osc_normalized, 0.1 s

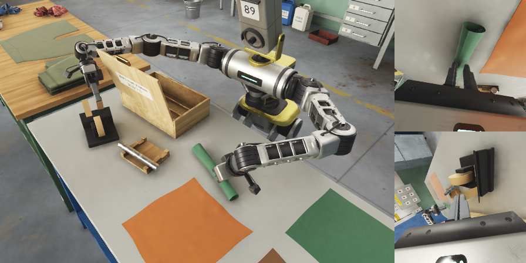R 573 -394 136, 29 71 -64, -25 -59 -77, 1. L 485 168 41, -18 -47 -87, 94 -35 0, 16. Base. Camera 1009 524 780, -56 -51 -66, -67 74 0

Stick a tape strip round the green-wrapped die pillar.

[-0.002, -0.003, 0.016, 0.009, -0.004, -0.004, 0.99, 0.000, 0.000, 0.000, 0.000, 0.000, 0.000, 0.71, 0.000, 0.000, 0.000]
